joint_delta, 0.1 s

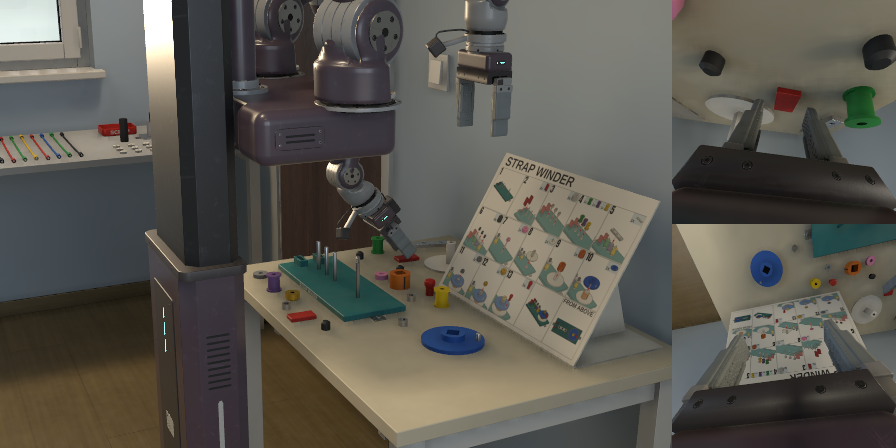R joints -17 11 16 126 0 26 17, 334 -105 358, 0 0 -100, 0 100 0, 94. L joints 25 59 78 51 -25 -45 -5, 394 273 20, 61 -4 -79, 6 100 0, 50. Torso joints 838. Base. Camera -521 -1396 629, 39 87 -28, 91 -41 0

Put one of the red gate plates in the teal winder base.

R500499500501500500500500 L500532488480500501500500 B500500500
